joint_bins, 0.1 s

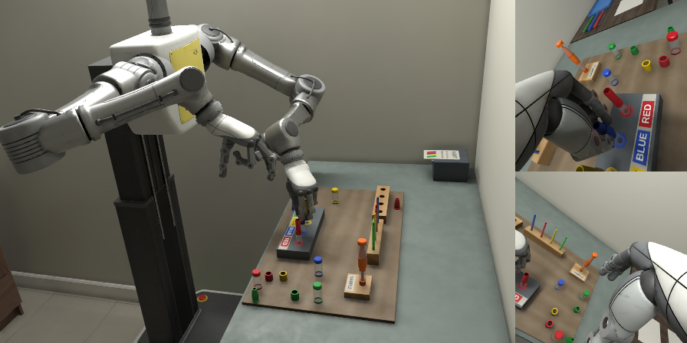R joints -16 87 29 133 -106 72 -140, 410 -386 320, 0 0 -100, 100 -1 0, 98, tips 9 -5 134, 26 108 136, 7 110 135, -11 43 71. L joints 62 15 -87 106 25 -64 64, 485 -191 97, 1 -1 -100, -64 76 -1, 13, tips 16 -35 135, 26 -65 135, 7 -65 135, -11 -47 60. Torso joints 851. Camera 770 -1354 793, -29 86 -42, 95 28 -10

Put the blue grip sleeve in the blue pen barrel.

133 130 116 129 119 125 139 200 129 130 128 128 126 128 128 125 128 128 128 128 128 128 128 128 128 128 128 35 128 128 128 128 128 128 128 128 128 128 128 128 128
